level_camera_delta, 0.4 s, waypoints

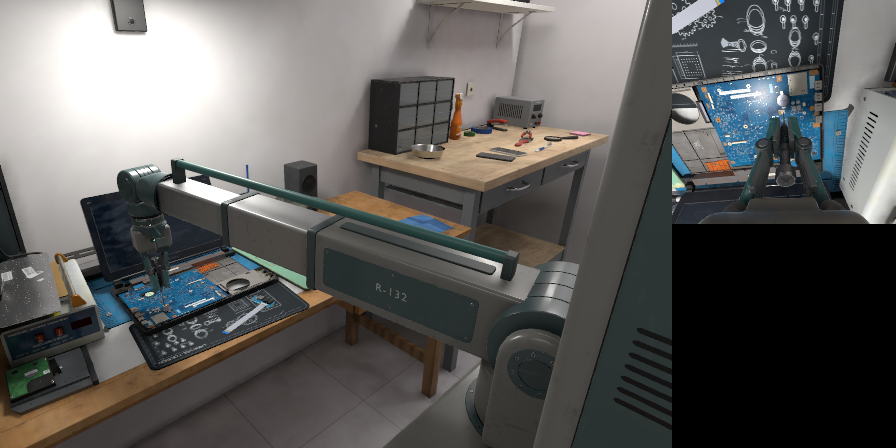R -393 492 845, 4 100 -4, -79 1 -61, 10. Base. Camera 576, 0 38 92, 100 -1 0

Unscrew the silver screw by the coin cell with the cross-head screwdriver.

R500508498498446501491 B500500500
